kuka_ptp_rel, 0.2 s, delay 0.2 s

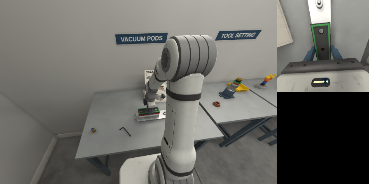R joints 1 17 128 0 35 89, 455 -10 89, 0 0 -100, -100 1 0, 54. Torso joints 513. Base. Camera 7 138 691, 74 -11 -67, -15 -99 0

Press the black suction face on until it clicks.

PTP_REL {A1 0.00, A2 0.16, A3 0.01, A4 0.00, A5 -0.16, A6 0.00}
GRIP(65.6)
